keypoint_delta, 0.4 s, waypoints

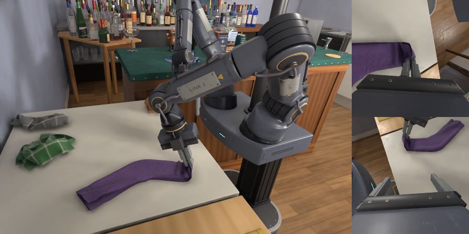R 41 413 773, 2 75 -66, -100 0 -3, 110. L 60 467 551, 36 93 -5, 92 -37 -15, 4. Base. Camera 1301, 2 49 87, 100 -4 0

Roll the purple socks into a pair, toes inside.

R501500499 L457512509547469492545483492 B500500500
